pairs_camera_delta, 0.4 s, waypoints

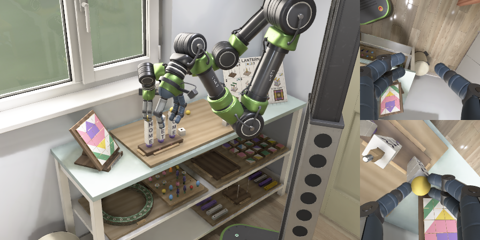R -146 -18 1778, -4 92 38, -9 38 -92, 22, tips 0 -20 146, 12 19 146, -12 19 147. L -35 2 1164, -10 88 47, -61 32 -72, 43, tips 0 30 146, 12 -30 146, -12 -29 146. Base. Camera 1075, 3 -87 -49

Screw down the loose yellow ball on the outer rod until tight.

R: position x=+2 y=+2 z=-1 rotation rx=-1.8 ry=+48.5 rz=+27.7 grip=-19 thumb thumb_x=+0 thumb_y=+22 thumb_z=-11 index index_x=+0 index_y=-15 index_z=-6 middle middle_x=+0 middle_y=-15 middle_z=-6 | L: position x=+0 y=+0 z=+0 rotation rx=-0.1 ry=+0.0 rz=+0.0 grip=+1 thumb thumb_x=+0 thumb_y=+0 thumb_z=+0 index index_x=+0 index_y=+0 index_z=+0 middle middle_x=+0 middle_y=+1 middle_z=+0 | base forward=+0 left=+0 turn_left=+0.0
